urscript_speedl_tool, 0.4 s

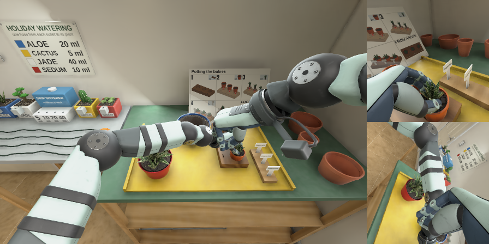R 94 265 231, 3 100 4, -87 0 49, 0, tips 13 34 103, 20 40 105, 5 40 104, -8 35 51. L 218 468 383, 61 75 -25, -43 6 -90, 16, tips 12 -24 104, 20 -55 105, 5 -51 104, -8 -36 47. Base. Camera 550, 0 64 76, 100 0 0

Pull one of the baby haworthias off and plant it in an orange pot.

speedl(in_tool([0.000, 0.000, 0.000, 0.00, 0.00, 0.00]), a=5) # right
rq_move(255) # right
set_thumb([0.000, 0.000, 0.000]) # right
set_index([0.000, 0.000, 0.000]) # right
set_middle([0.000, 0.000, 0.000]) # right
set_ring([0.000, 0.000, 0.000]) # right
speedl(in_tool([0.007, 0.000, -0.008, 0.00, 0.00, 0.00]), a=5) # left
rq_move(171) # left
set_thumb([0.001, 0.014, 0.000]) # left
set_index([0.000, -0.011, 0.000]) # left
set_middle([0.001, -0.017, 0.001]) # left
set_ring([0.000, 0.001, 0.005]) # left
set_base([0.000, 0.000, 0.000])
